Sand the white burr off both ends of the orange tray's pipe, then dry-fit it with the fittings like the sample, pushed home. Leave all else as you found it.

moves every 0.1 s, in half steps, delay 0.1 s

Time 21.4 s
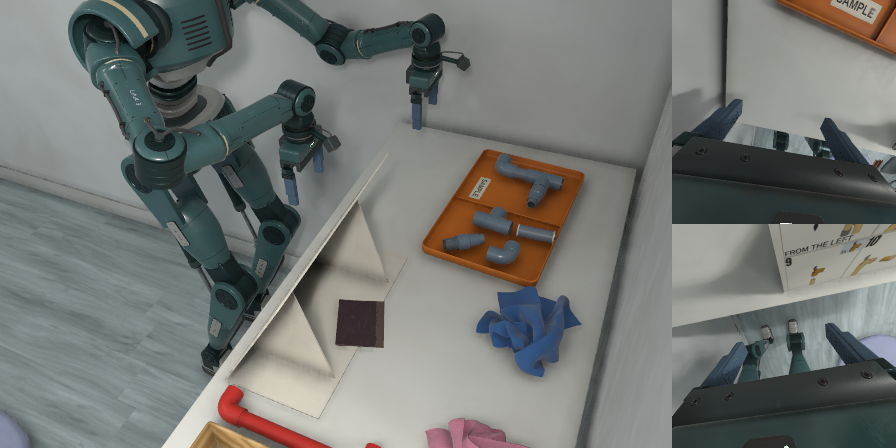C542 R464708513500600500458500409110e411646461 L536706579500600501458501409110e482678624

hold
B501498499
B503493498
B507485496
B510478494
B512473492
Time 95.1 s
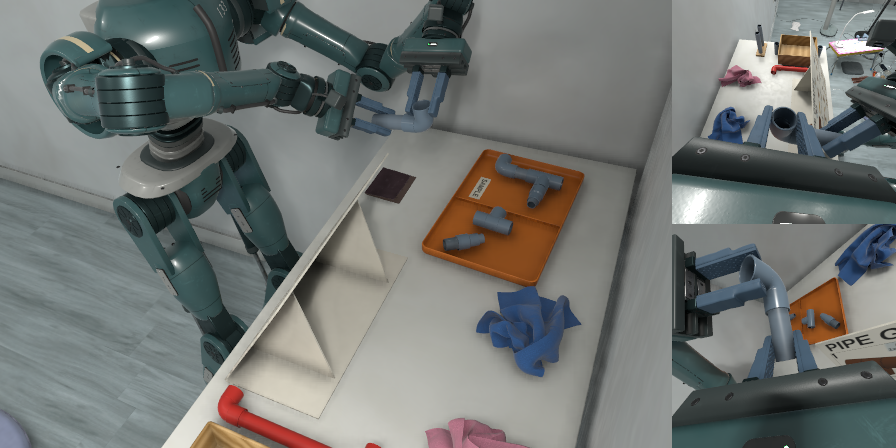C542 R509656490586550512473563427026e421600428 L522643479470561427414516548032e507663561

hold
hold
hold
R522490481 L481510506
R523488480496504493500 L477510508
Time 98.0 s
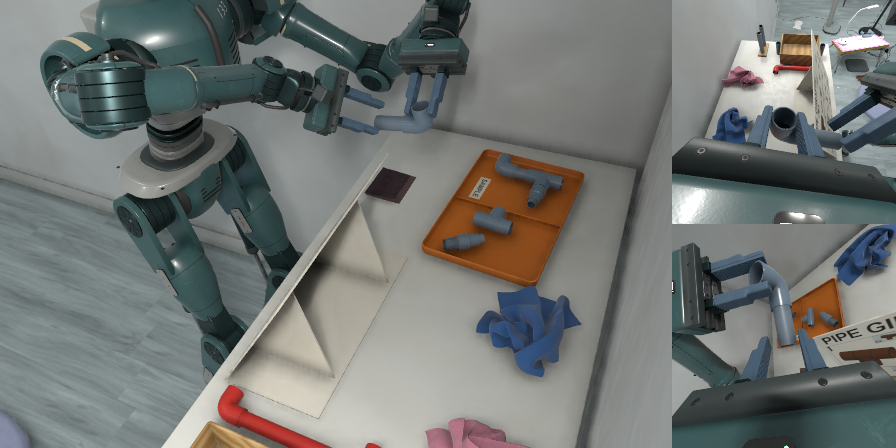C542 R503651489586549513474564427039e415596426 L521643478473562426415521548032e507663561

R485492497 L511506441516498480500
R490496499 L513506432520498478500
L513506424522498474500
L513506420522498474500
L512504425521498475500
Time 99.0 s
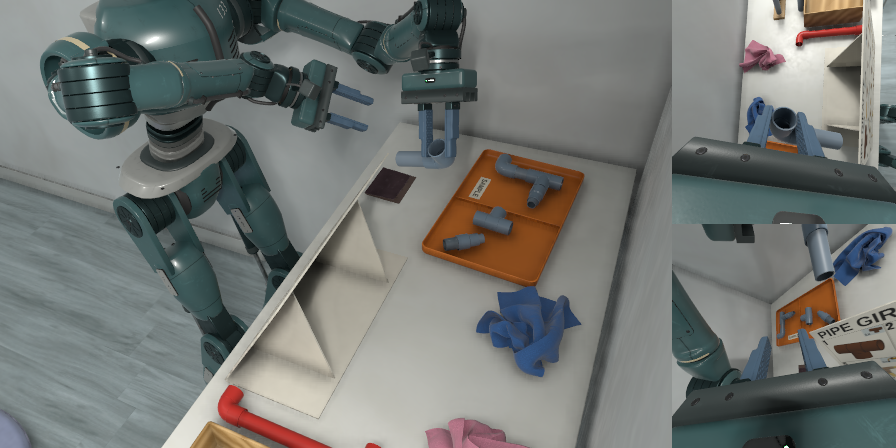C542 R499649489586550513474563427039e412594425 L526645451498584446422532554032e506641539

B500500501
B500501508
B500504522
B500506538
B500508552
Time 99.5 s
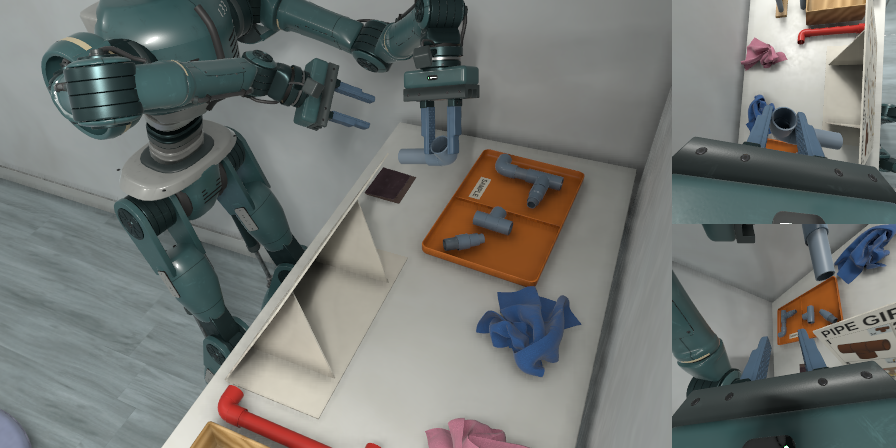C542 R501649491586550515476563426039e416594426 L529645455500584446421532552032e506641542

B500510562
B500511568
B500511570
R500498500 B500511569
B501510563
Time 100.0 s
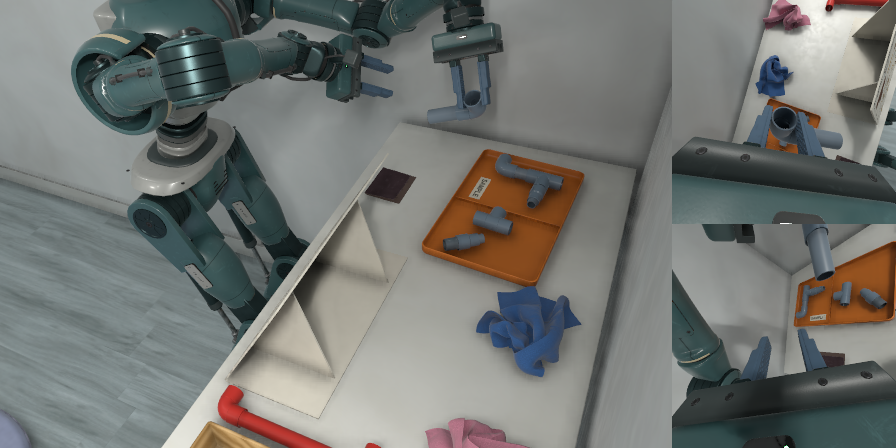C542 R513649525579550536496563422039e450594441 L549645496513584448410532530032e504641578

B501509554
B500507541
B500504526
B500501511
hold
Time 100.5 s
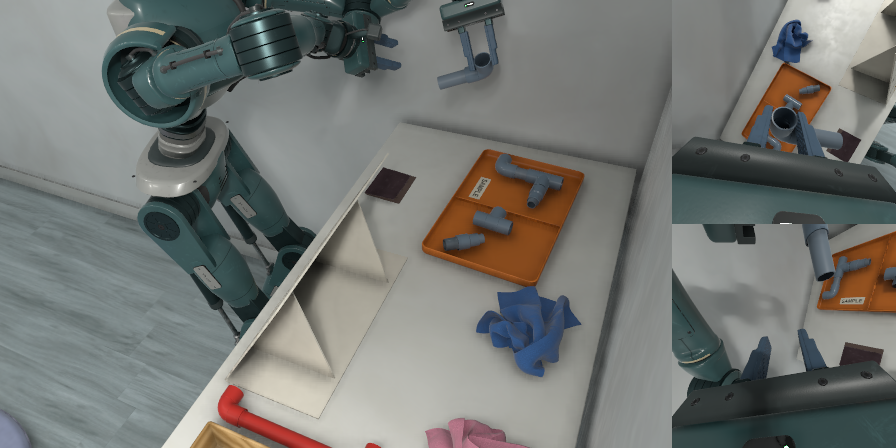C542 R516649546572550548508563423039e464594451 L557645523521584450407532516032e500641594

hold
hold
hold
hold
L500500500
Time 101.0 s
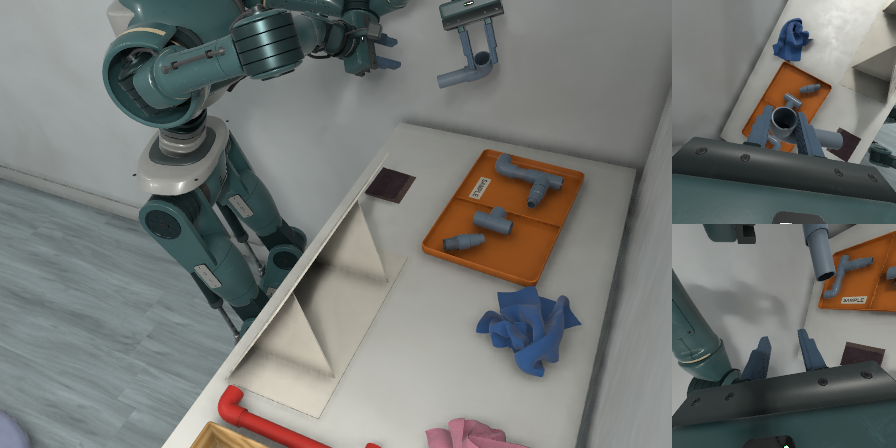C542 R516649546572550548508563423039e465594451 L557645523521584451407532515032e500641594

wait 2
R520536482491508505509 L506502506504494500500
R543574465483516511500 L509504513509488500500
R552590458480518513500 L511506517509486500500
R550590459480518513500e526516531 L512506518508486498500
R546588459480518513500 L511504517508486498500
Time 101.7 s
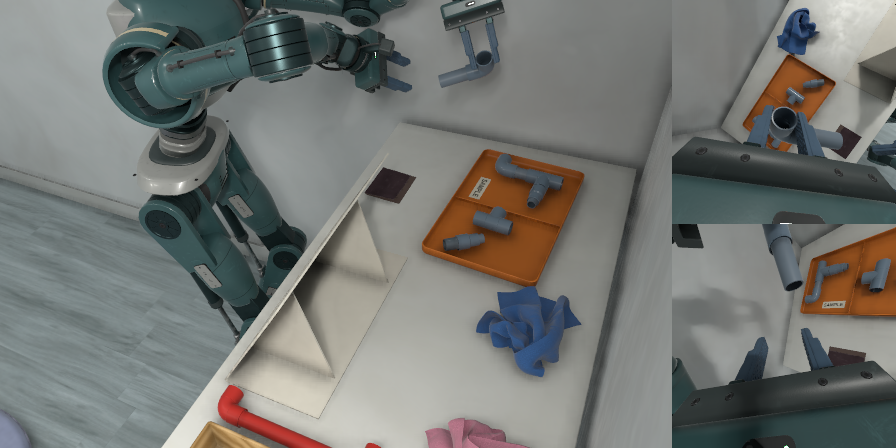C542 R525664539572560534495554416048e470598456 L558646526525587457406532509032e500640594

R548586458480518513500 L511504517509484500500
R548588458478518514500 L512506518509484500500
R548586458478518514500 L511506517511486499500
R546584459479518511500 L511506517511486499500
R546584459479518511500e526554536 L511504517509486500500
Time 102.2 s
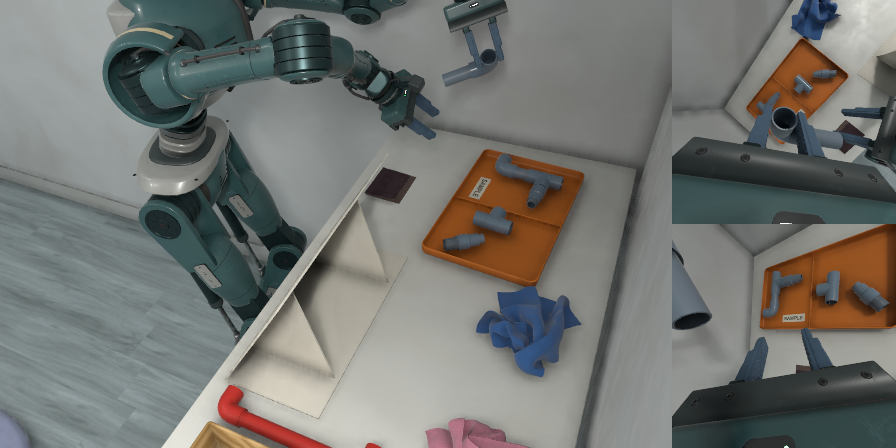C542 R536686528568572512477537410048e476604464 L561647530531589467405533500032e501639594

R547586456480518513500e524566532 L511504517509486500500
R548586458480518513500e521578530 L511504517509486500500
R546584459480518513500e517580536 L511506517509486500500
R544584460480518513500e513586541 L510506518509486500500e499496498
R546582459480518513500e507592546 L510506518511486499500e500492496
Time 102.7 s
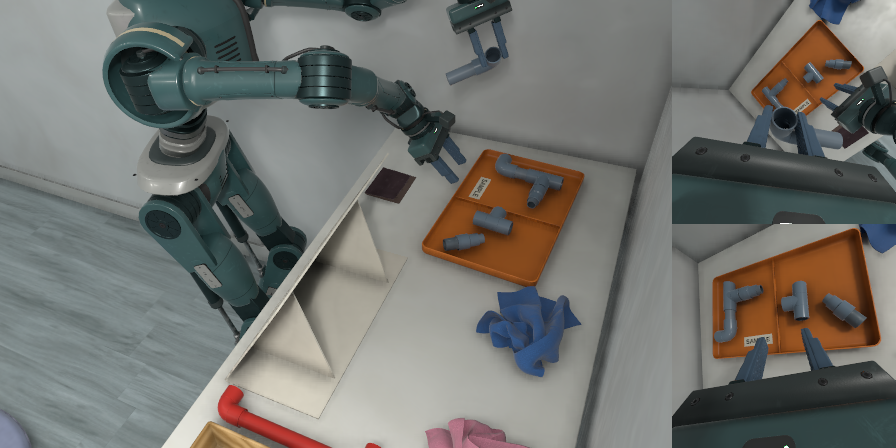C542 R549709517559580486458515410048e482622473 L564649535535591479406533490032e501636593

R542580461482518512500 L509504516509486500500
R525548475488510507500 L505502509504492500500
R507514492 L502500504
R502498499
hold
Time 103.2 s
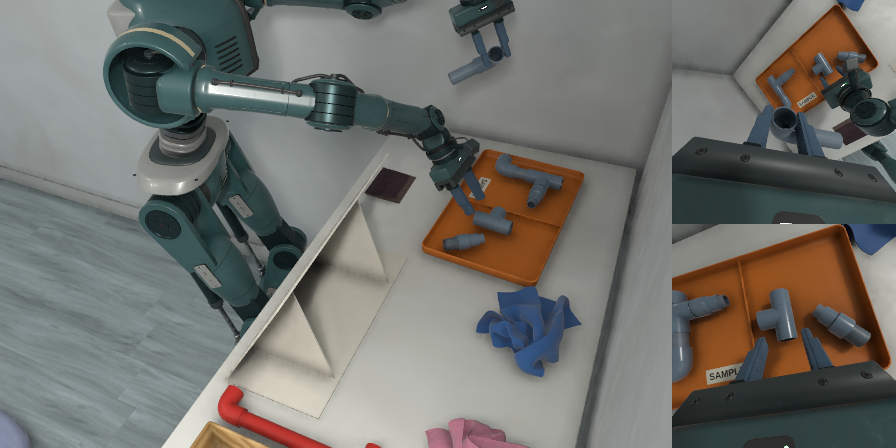C542 R557724509549581469448499415048e483639484 L566650538537592488408535484032e501635593

hold
hold
hold
R506518494
R512536489502502499500
R512540489
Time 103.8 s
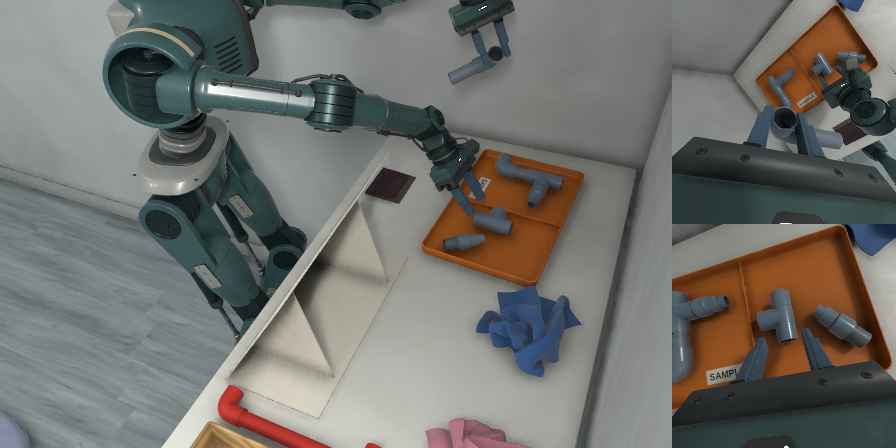C542 R558727508549581469448500415048e482642485 L566650538537592488408535484032e501635593

R510532492
R507524496
R505516497
R504508498
R502502499
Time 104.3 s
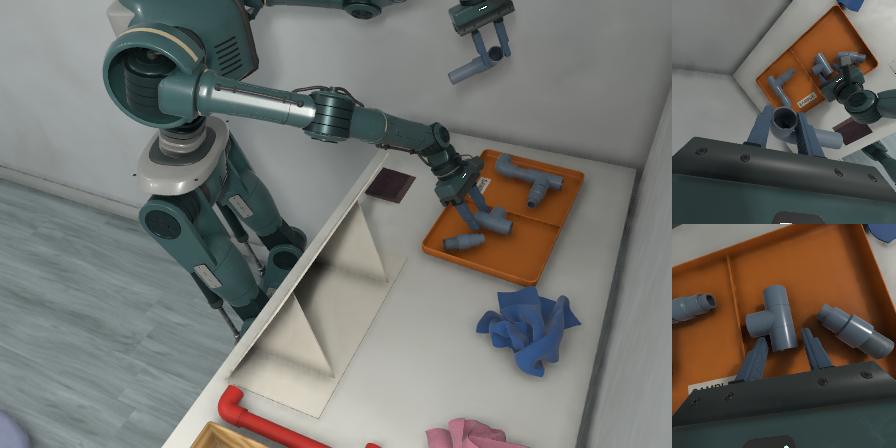C542 R560734506550581470447500415048e481648488 L566650538537592488408535484032e501635593

hold
R498500501500500500460
R500500500500500500460
R500500500500500500460
R500500500500500500463
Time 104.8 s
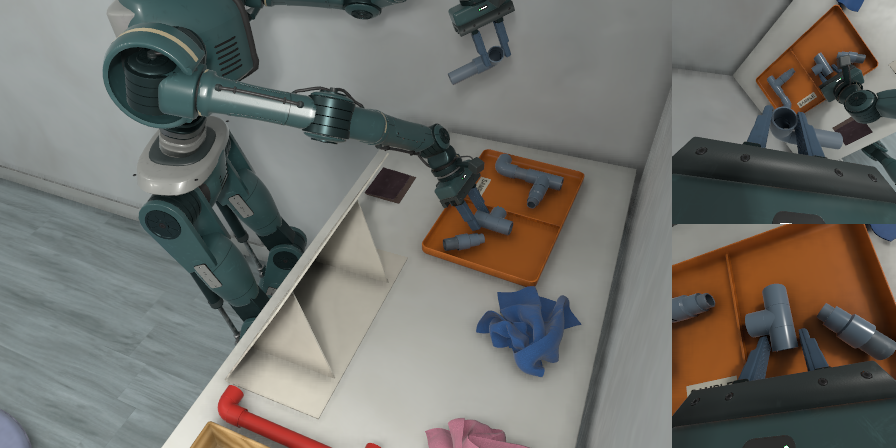C542 R560734506550581470447500415033e481648488 L566650538537592488408535484032e501635593

hold
hold
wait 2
R500472500
R498444501500498500500
R493430504495496498500 L502500499
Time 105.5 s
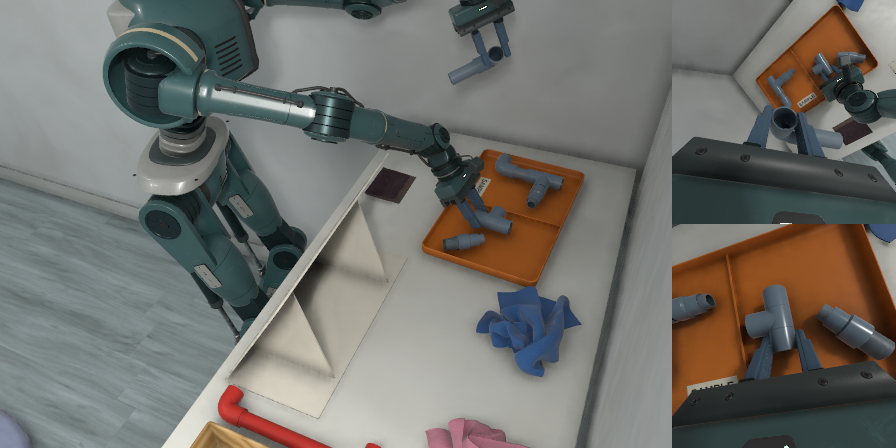C542 R560732506550581470447500415032e481646487 L566650538537592488408535484032e501635593

R482436510489492497500 L502500499500498500500
R475438516484488495500 L504502500
R470440521479486495500 L504502500
R463442525477484495500e504464498 L506502499
R459442529474482494500e503466501 L507504501
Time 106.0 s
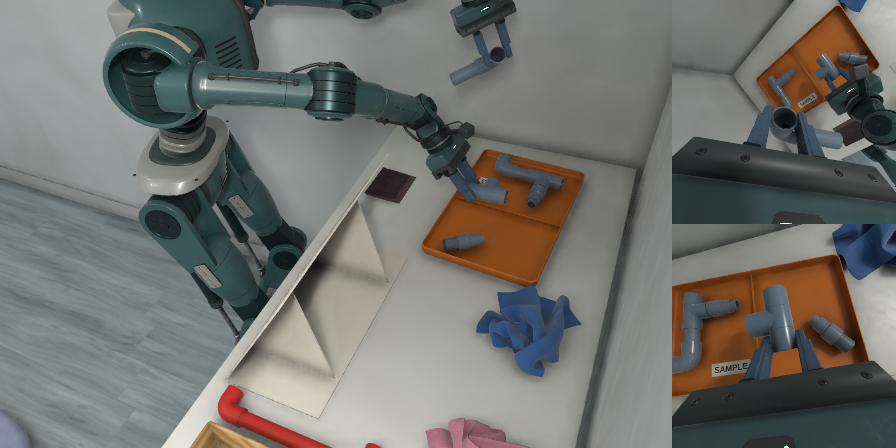C542 R555714510555576466455493411032e483631482 L567650538537592488408535483032e501635592

R457442530471480493500e502466512 L507504501
R458442532470480491500e501460518 L507504501
R456444533471480493500e500458525 L507504501498498501500
R455444531471480493500e497452529 L507504501
R455444531471480493500 L509504500
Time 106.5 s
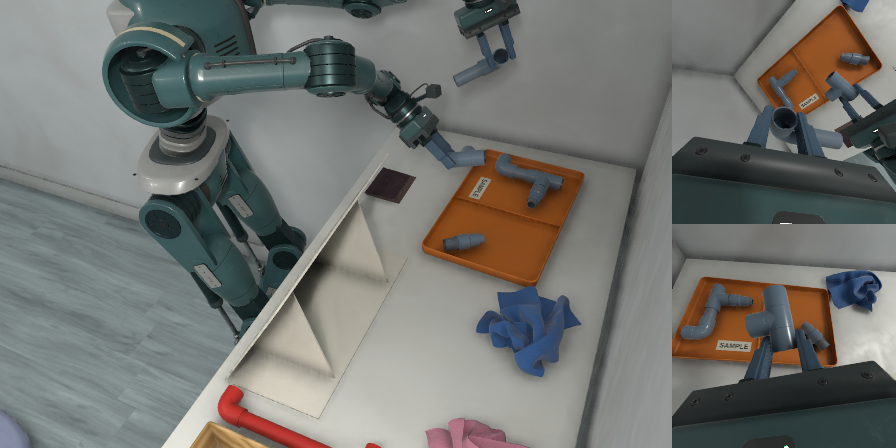C542 R543697519568561459472469409032e483618486 L569651538536592488408534482032e501634591

R456444533473480492500 L509504500
R458444532473480492500 L507502501
R461446533473480492500 L507502501
R467448532473482492500 L507502501
R475452530477484495500 L506502499
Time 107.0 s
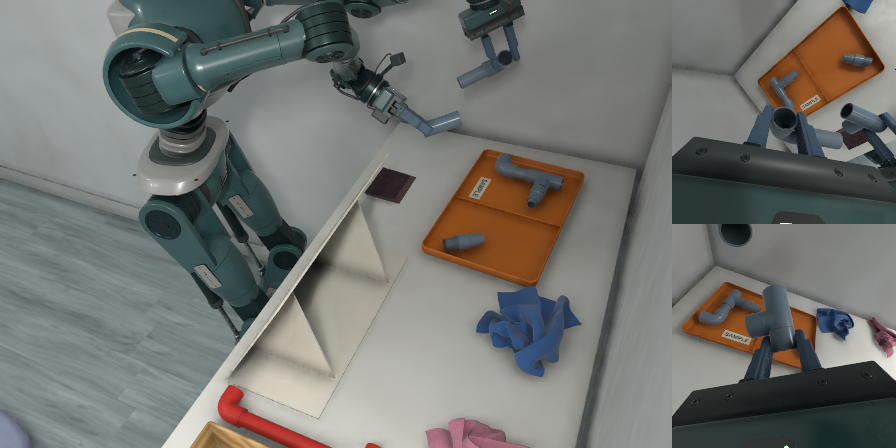C542 R531682528580545459486448416032e481607496 L571652538536592488408534482032e501633590

R493460524484488495500 L504502498
R510470518489492497500 L502502499498498501500
R510482510
hold
hold
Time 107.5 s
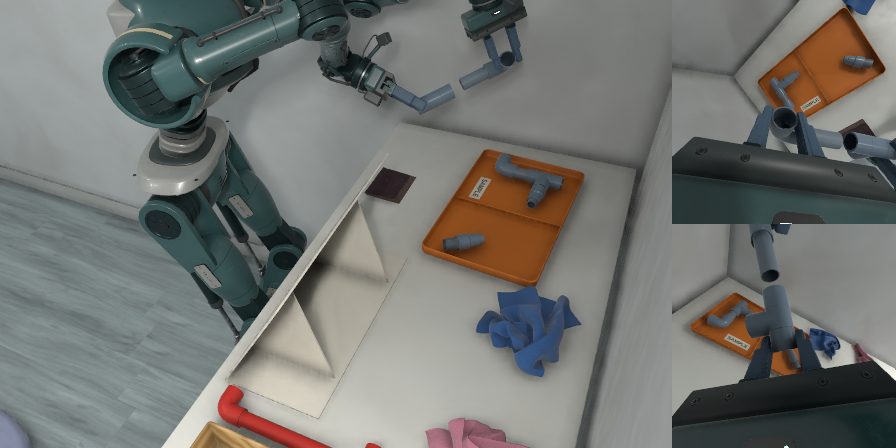C542 R531674533584538461491439421032e480602499 L572653538536592487408533481032e501633590

hold
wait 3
R506498499501498502500 L496500500
R509496500500496504500 L492502498
R509494500499496503500 L492504498
R507496501 L492504498
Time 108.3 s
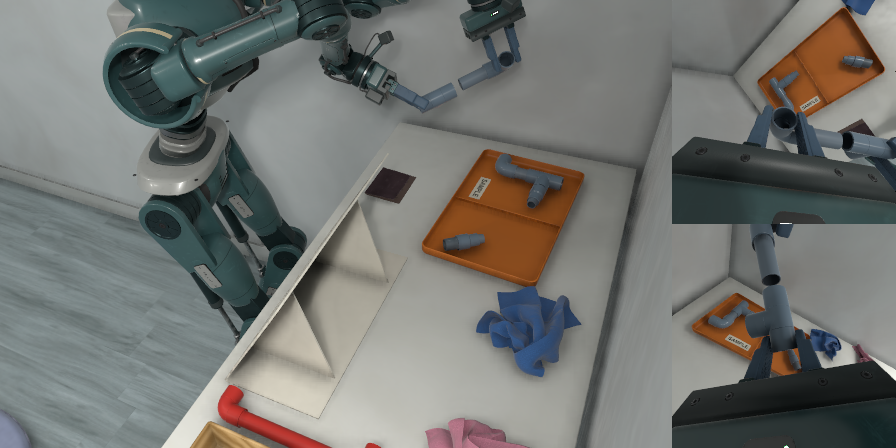C542 R532673533584539462493439421032e480602498 L571653538536592487408533481032e501634590

R507498501 L493502499
R507498501 L493502499
R508496502e503508494 L491504496499500503500
R511494503501500497500e505512488 L488506495500500504500
R517488502502498495500e505512488 L484510491498500508500
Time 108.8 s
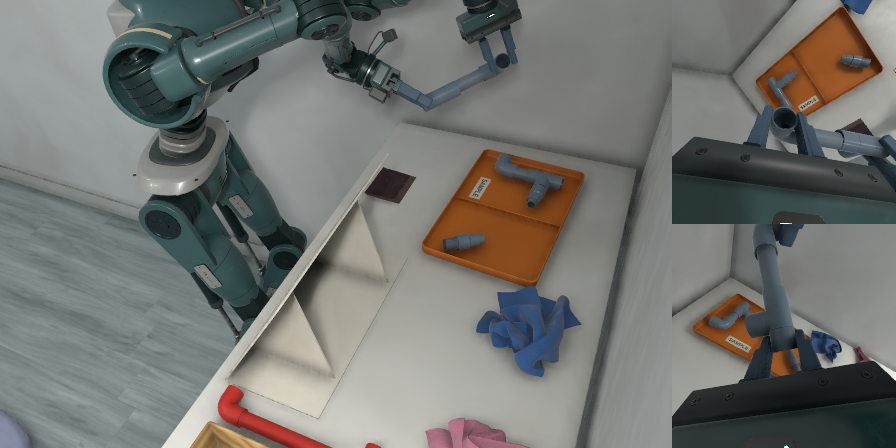C542 R533673533584540463494439421032e480603497 L570654537536592487408534481032e501636591

R523484501e504508486 L477512487497498511500
R522486499500500496500e503506489 L478512489
R522486499 L478512489
hold
hold
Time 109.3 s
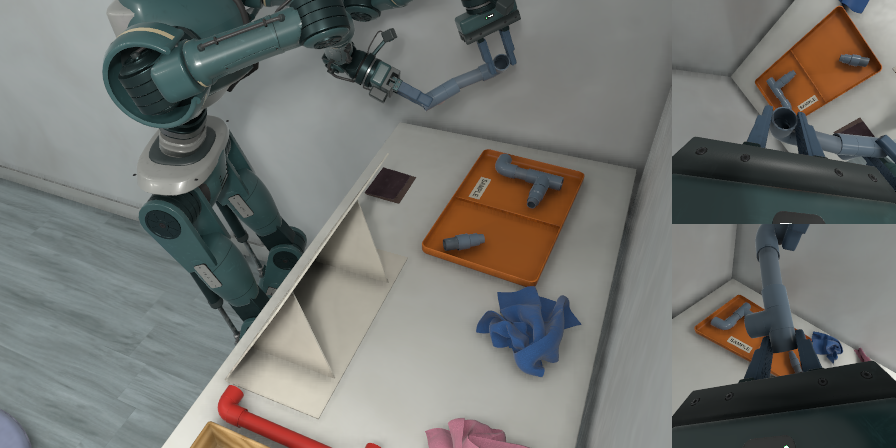C542 R533673534585539464495439421032e481605495 L569654537536592487408534482032e501636591

R511494494501502497500 L494506497498498505500
R500502491500502500500 L505500502498498501500
R498504492 L507496505500498500500
R500504496 L505496504
R504500498 L498500501502500499500
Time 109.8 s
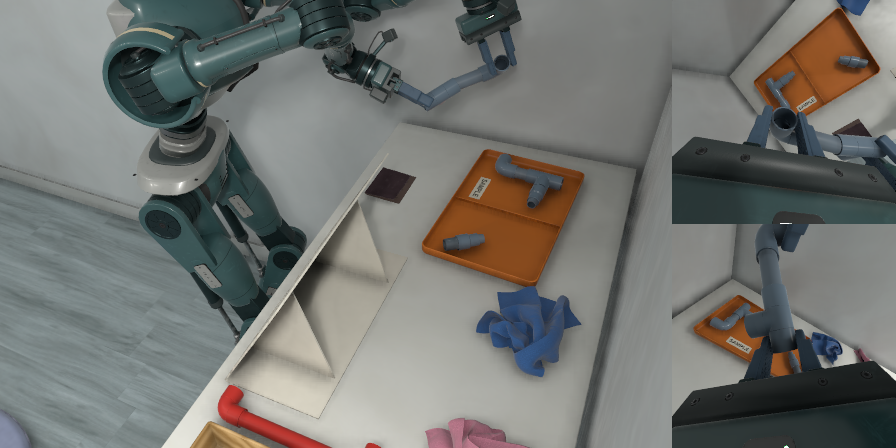C542 R534673533585539464495439421032e481604495 L569654537535593486407533481032e501636591

R506496499502502499500 L492504498501500502500
R513492500501502497500 L485508494499500507500
R518488499500500496500 L480510493499500510500
R520486498 L479510491
hold
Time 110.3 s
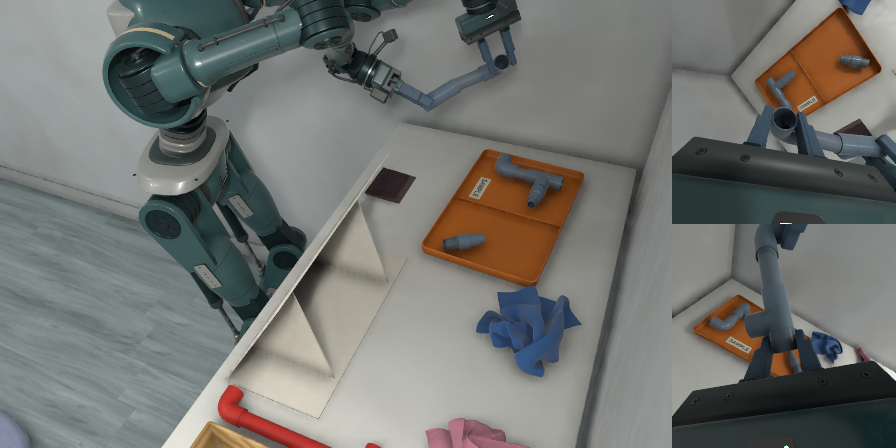C542 R534673533585539464494439421032e481605495 L569654537536592487408534481032e501636591

hold
hold
R511494496501502497500 L492506498498498505500
R501500497502502499500 L501500502499498503500
R495502496 L509498504
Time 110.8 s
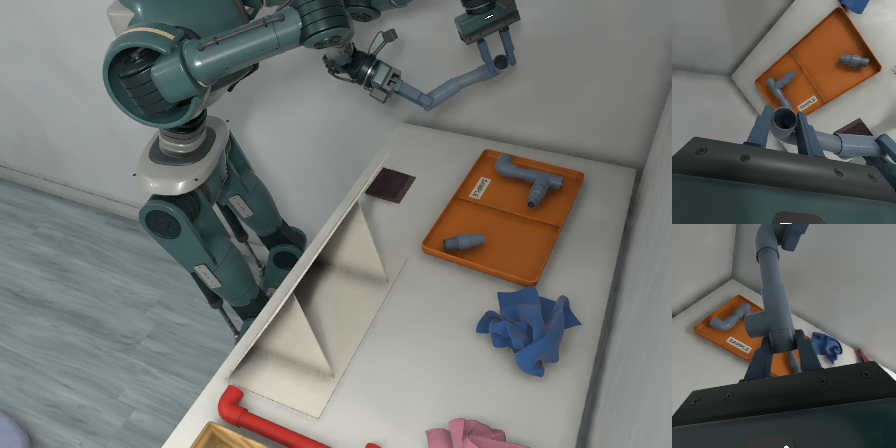C542 R534673533585539464495439421032e481604495 L569654537536592487408533482032e501636591

R490506494 L512494505502498499500
R489506497499502503500 L512494505
hold
R498500501 L501500502499502498500
hold
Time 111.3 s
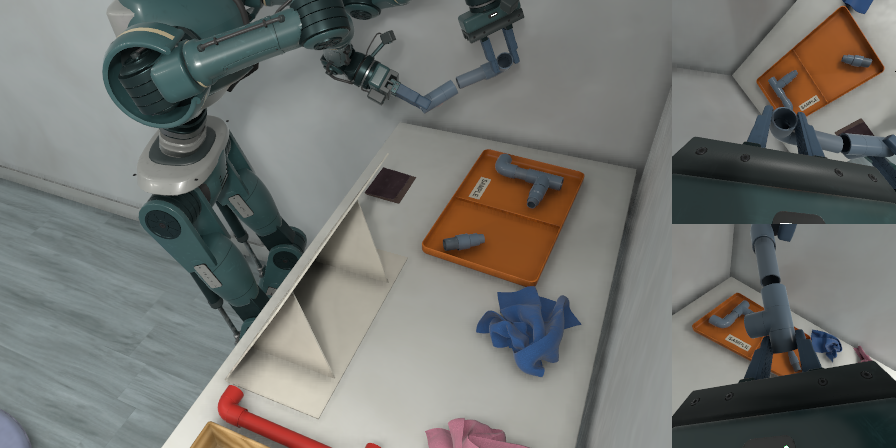C542 R532673533584540463494439421032e481605495 L571653537536592488408534481032e501634590

L500500500
hold
hold
hold
R497492511503510510500
R493486520503520519500 L497500499
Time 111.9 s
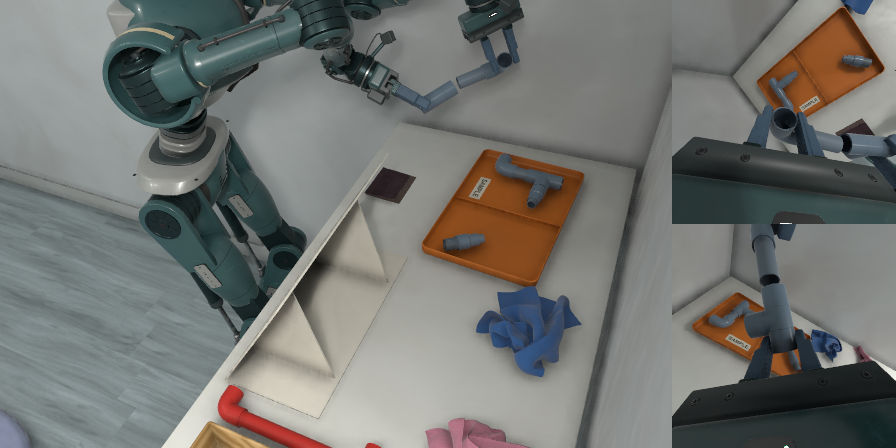C542 R532673533582542461494439421032e481605495 L571653537537592487408534482032e501635591

R495488516501514515500 L496500500
hold
hold
hold
L500500500
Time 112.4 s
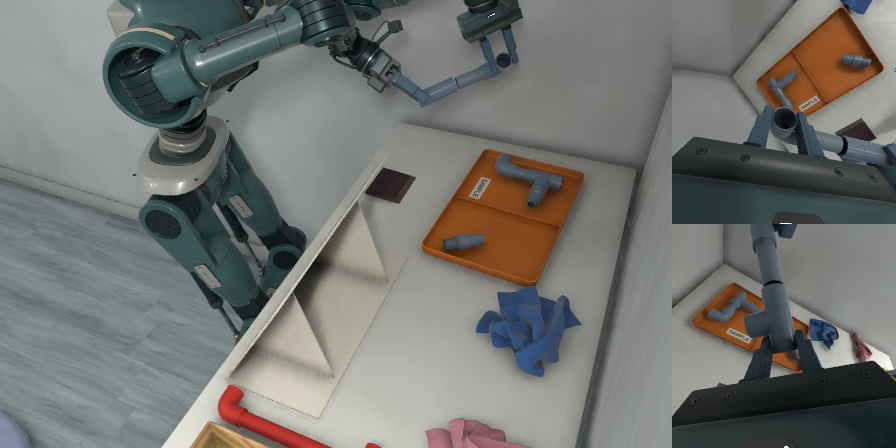C542 R532671535576548457493440421032e481605497 L570653537537592487408534482032e501635591

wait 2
R500498500501502502500 L497500499
R500494500502502504500 L496502500
R503494501 L496502500
hold
R504498500 L496500497501500502500
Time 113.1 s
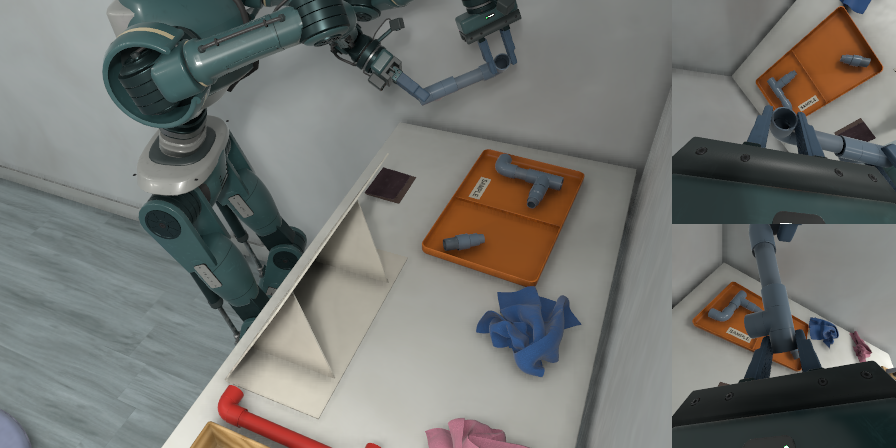C542 R532671535575549456493440420032e481604496 L570654537537592487408534482032e501636591

R507498501 L494502497499498503500
R512494500501500497500 L488504495498498505500
R514490501502500495500 L485508493
R520486503501498493500 L481512490497498511500
R525484500501498490500 L476516490
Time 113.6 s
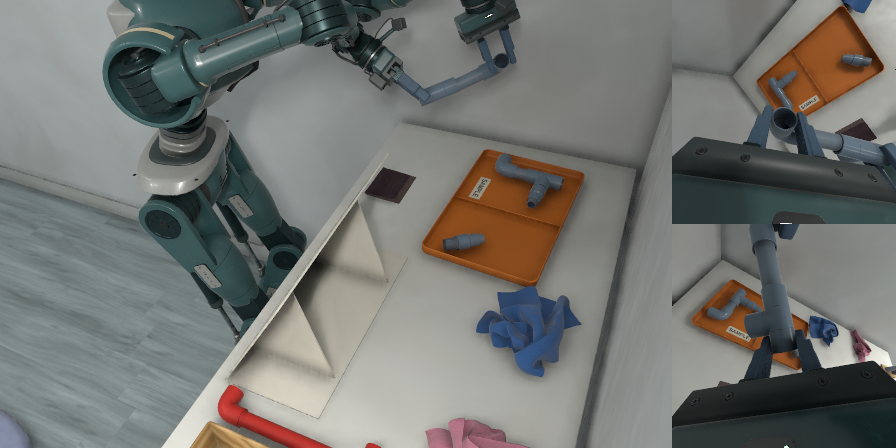C542 R532671535574551456494440420032e481604497 L569653537538592488408535482032e501636591

R525482500 L476516490496498514500
R525482500
L479516491
hold
R524482498501498486500
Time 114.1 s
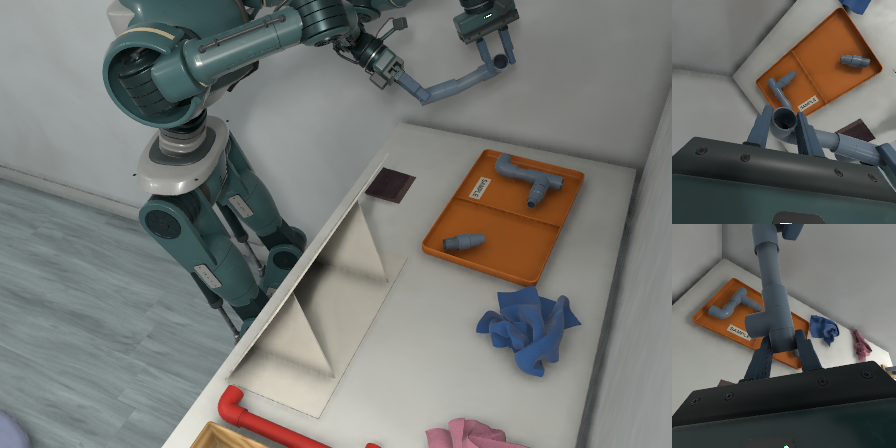C542 R532671536574552456495440420032e481604496 L569653537537592487408535482033e501636591

R523486496501498481500 L485518493497498515500
R521490497502498478500 L487518493498500517500
R521488497501498481500 L485518494
R523486496500500484500 L483516493
R523482496501500486500 L480516493498498513500
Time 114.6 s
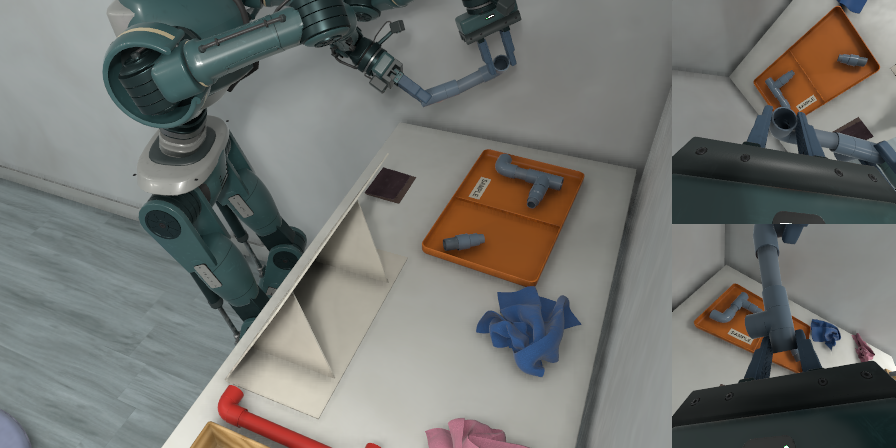C542 R533672536577548458493440420032e481605497 L569654537535593487407533483032e501636590

R526480497 L477518492497498515500
R528480496 L476518490
R530480497 L475518491
L476520493
hold
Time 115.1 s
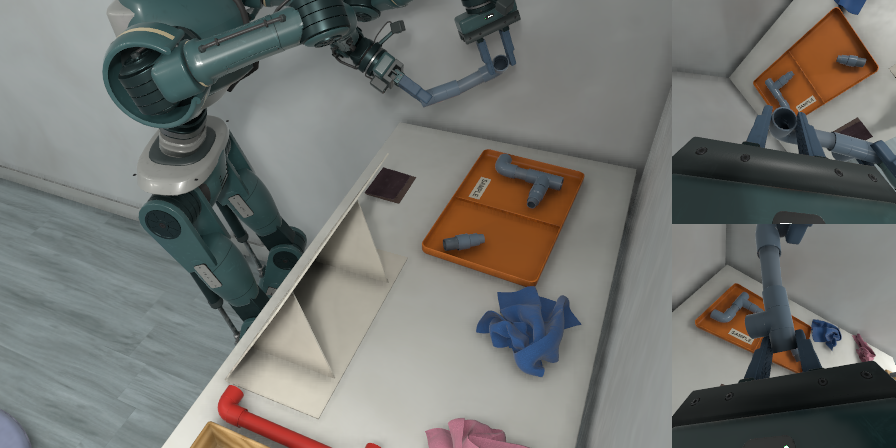C542 R533672536577549458494441420032e481605497 L569654536535593486407533483033e501636591

hold
hold
R519478494500502488500 L484516495499496510500
R511480496499504494500 L490512499499496507500
R504486495500504496500 L497508504500496504500
R500494496 L504504507500498500500
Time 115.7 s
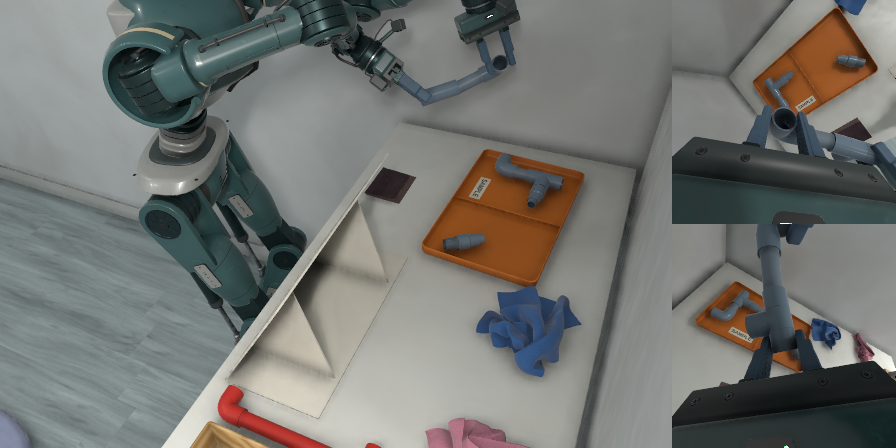C542 R533671536576550458495440420032e481604497 L568654536535593486407532482033e501636590

R498498496501504493500 L506502506
R497500499501502497500 L505500502500500500500
L503498501
R500500500
R503500501 L497500499
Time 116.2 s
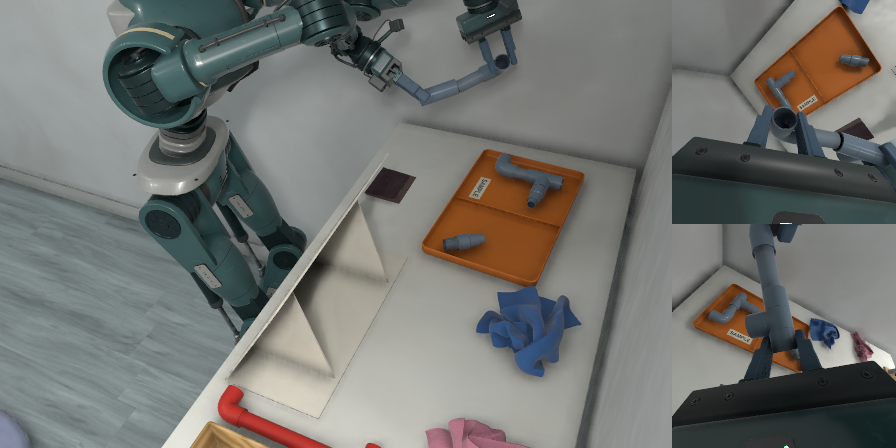C542 R532671535576548457492441420032e481604497 L569654537535593487407533482032e501635591

R503500501 L497502499
R504498500 L495504498
R506496499499500498500 L495504498501500502500
hold
R506494499 L495502498
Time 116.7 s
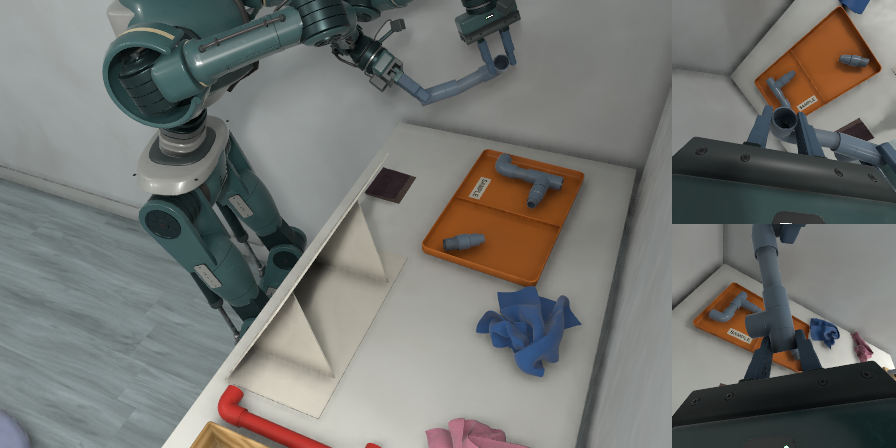C542 R533671536576549457493440420032e481604497 L569654537536592487408533482032e501636591

hold
hold
hold
R507502496500494488500 L499508498499500510500
R508506493499488482500 L502512499499502514500
R505504493 L501510497500502512500
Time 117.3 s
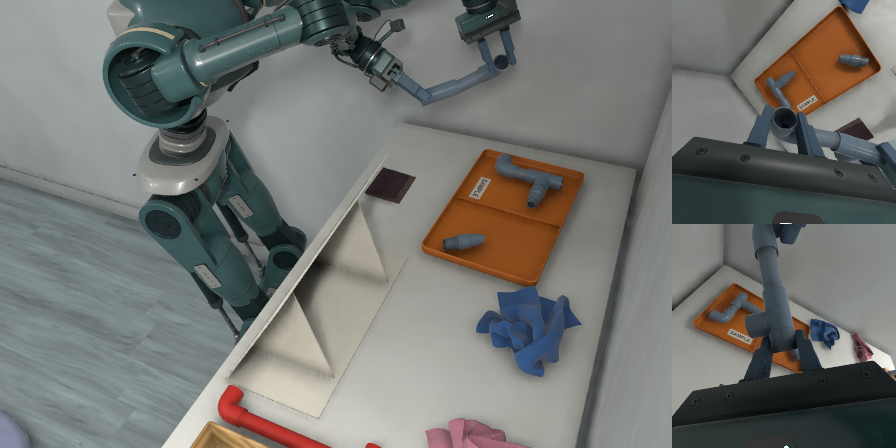C542 R533671535578547458493440420032e481604497 L569654537534593487407532481032e501635590

R505498497500496496500
hold
R504496500500500496500
R506494499 L494504497499500503500
R509494500 L491506496
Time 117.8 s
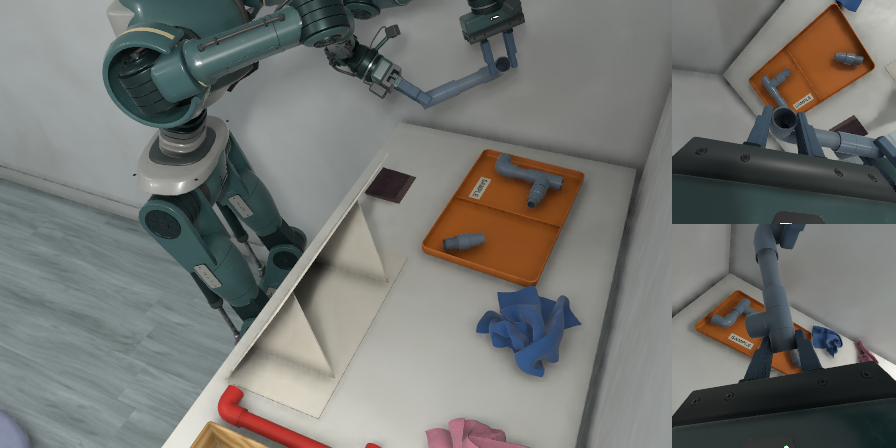C542 R533672535581543461493440420032e481604496 L570655537530594486405527482032e500633588

R511492499
hold
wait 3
R511490499 L491506496498500505500
R515488499501500493500 L487508493498500508500
R518488499 L485510493499498510500
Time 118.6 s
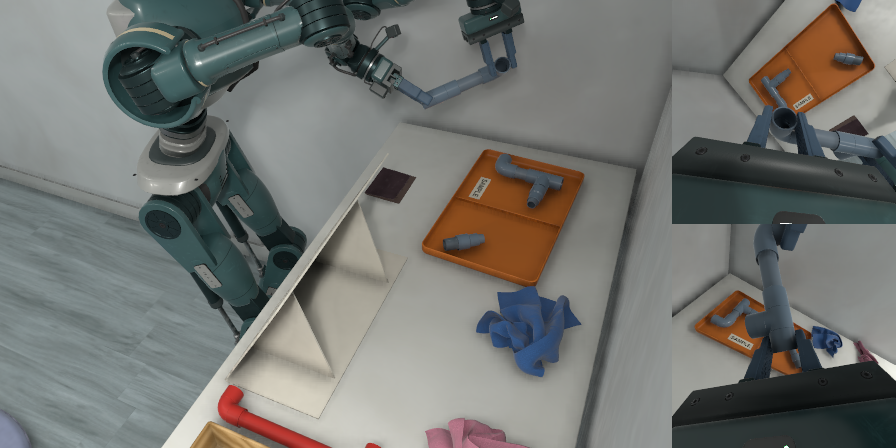C542 R533672535581543461494440420032e481604496 L569655537530594486405527483032e500634589

R520486498501498493500 L482512492499498510500
R522486499 L479512491
R522484499 L479514491497500511500
R523484501 L479514491
hold
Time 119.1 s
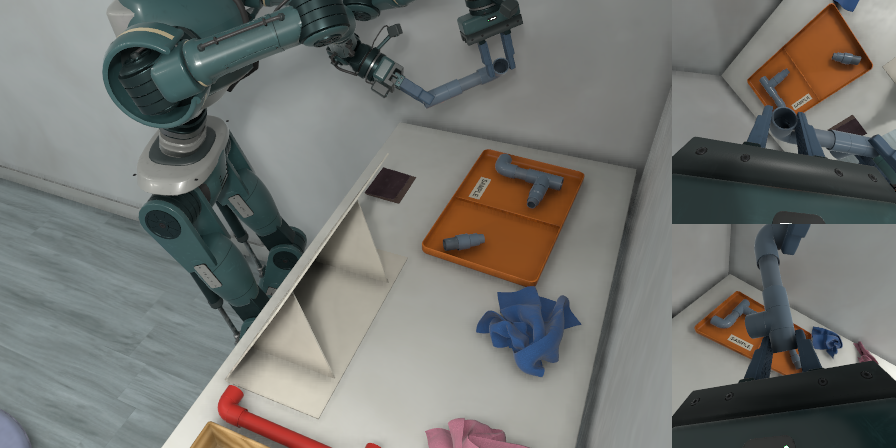C542 R534672535581543461494440420032e481604496 L568656536529595486405526483032e500634589

L482512492499498510500
R518486499500498491500
hold
hold
R521486500498500492500 L483512493499498507500
R523486501495500491500 L480512493502498508500
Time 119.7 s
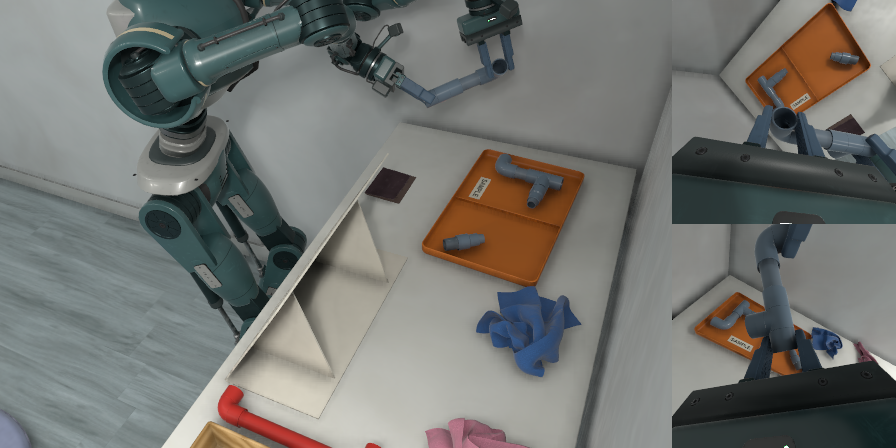C542 R535671535581543461493440420032e481604497 L568656536529595486405526483032e500635589

R525484500 L477514492
R524484498498498492500 L476514490
R525482500
R528482501499500494500 L475514491497498511500
L475516491
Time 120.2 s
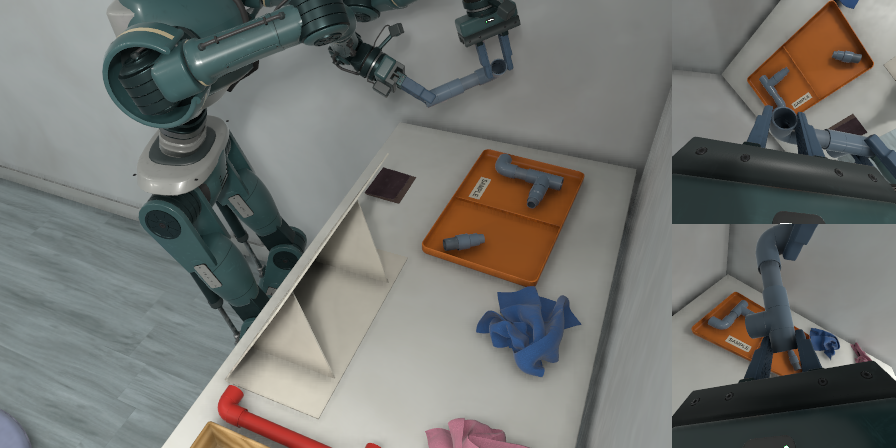C542 R535671535581542459493438422032e480604497 L568656536530594488406528483032e500635589

R529482498500498491500 L474518489497496515500
R532480496500498488500 L470518487498498517500
R534478495 L469518485496498518500
R537476496500498487500 L467522486497498520500
R541472496 L465524485497498520500
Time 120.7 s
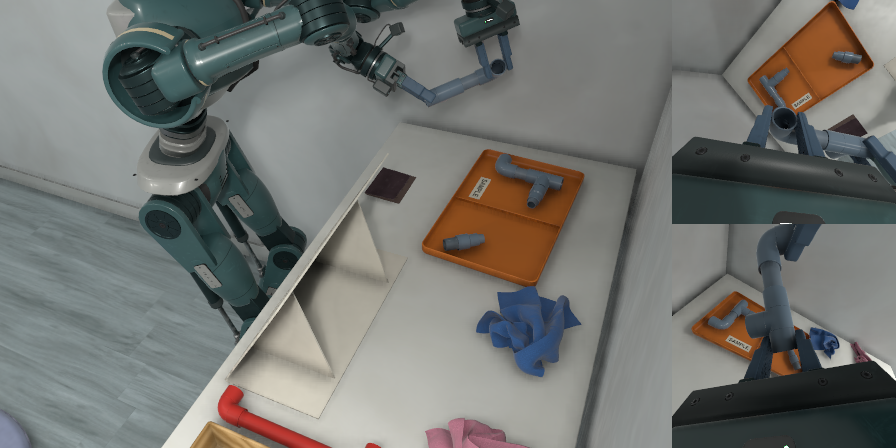C542 R535671535581542459493438422032e480604498 L567656536531594487406528483033e500636589

L465524485
R540472494501498486500
hold
hold
L466526487497498520500
